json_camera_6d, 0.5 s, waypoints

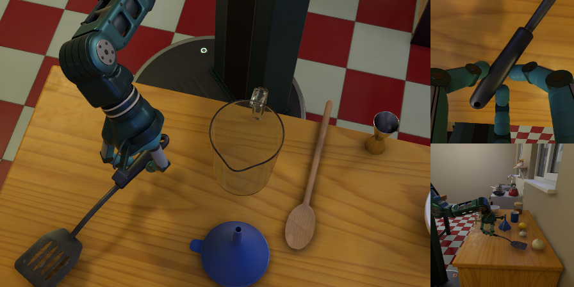R -130 22 1194, -2 45 89, -78 -56 27, 24, tips 0 -26 152, 15 9 150, -15 9 149. Camera 1132, 2 -45 -89
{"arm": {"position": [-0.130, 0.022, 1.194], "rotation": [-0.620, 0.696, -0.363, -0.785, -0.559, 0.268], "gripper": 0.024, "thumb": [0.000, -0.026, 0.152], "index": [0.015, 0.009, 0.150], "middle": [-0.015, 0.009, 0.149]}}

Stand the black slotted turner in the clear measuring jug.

{"arm": {"position": [-0.130, 0.020, 1.189], "rotation": [-0.613, 0.701, -0.364, -0.790, -0.553, 0.264], "gripper": 0.009, "thumb": [0.000, -0.008, 0.144], "index": [0.009, -0.002, 0.145], "middle": [-0.009, -0.002, 0.145]}}
